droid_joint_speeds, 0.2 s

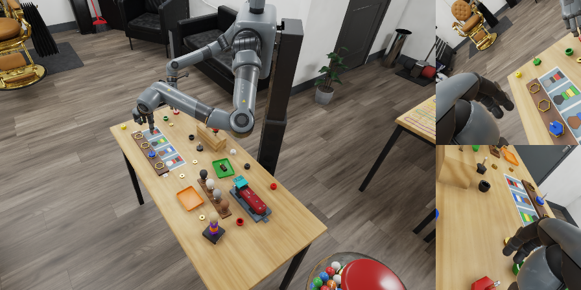R joints 26 32 -44 82 77 -63 -69, 493 -99 74, -1 1 -100, -10 100 1, 58, tips 17 9 124, 27 84 125, 6 84 125, -13 40 67. L joints -12 55 9 120 73 -69 -25, 467 367 288, 0 0 -100, -77 64 0, 58, tips 17 -9 124, 27 -84 125, 6 -84 124, -13 -40 66. Torso joints 836. Base. Camera 15 1235 1064, 11 -71 -69, -99 -16 1

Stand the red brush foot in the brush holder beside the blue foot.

[-0.11, -0.08, -0.02, -0.17, -0.16, 0.28, 0.10, 0.40, 0.000, 0.000, 0.000, 0.000, 0.000, 0.000, 0.000, 0.000, 0.000, 0.000, 0.000, 0.000, -0.02, 0.00, 0.01, 0.02, 0.00, 0.00, 0.00, 0.40, 0.000, 0.000, 0.000, 0.000, 0.000, 0.000, 0.000, 0.000, 0.000, 0.000, 0.000, 0.000, 0.000, 0.000, 0.000, 0.00]
